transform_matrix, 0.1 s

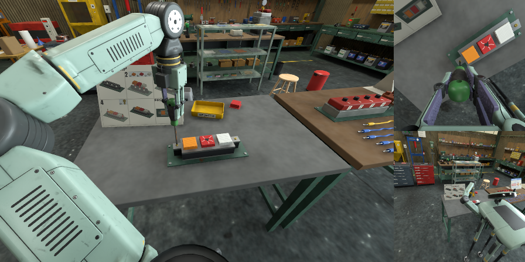R 681 19 220, 0 2 -100, -51 -86 -2, 31. Base. Head -7 40. Camera 240 -10 496, 76 -9 -64, -11 -99 0
matrix: 0.858 -0.514 0.004 0.681 -0.514 -0.858 0.019 0.019 -0.006 -0.018 -1.000 0.220; gripper: 0.031
base: 0.000 0.000 0.000
head: -0.115 0.700

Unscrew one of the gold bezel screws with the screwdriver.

matrix: 1.000 -0.020 -0.002 0.682 -0.020 -1.000 0.019 0.021 -0.002 -0.019 -1.000 0.217; gripper: 0.027
